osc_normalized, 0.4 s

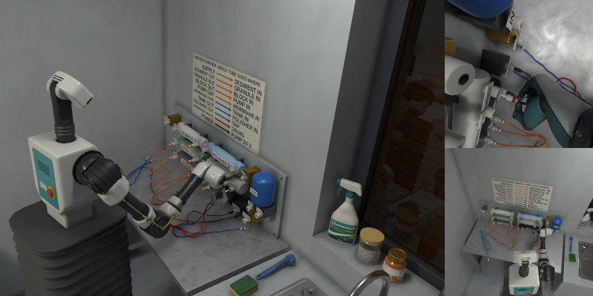R 598 -197 964, 60 68 -43, -12 -46 -88, 0, tips 17 37 107, 19 54 108, 6 45 63, -10 43 56, -22 42 51. Base. Camera -600 -1219 1970, 68 58 -44, 66 -75 5

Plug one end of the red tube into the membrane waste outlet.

[0.043, -0.020, 0.014, 0.000, 0.000, 0.000, 1.00, 0.000, 0.000, 0.000, 0.000, 0.000, 0.000, 0.000, 0.000, 0.000, 0.000, 0.000, 0.000, 0.000, 0.000, 0.000, 0.000, 0.000, 0.000]
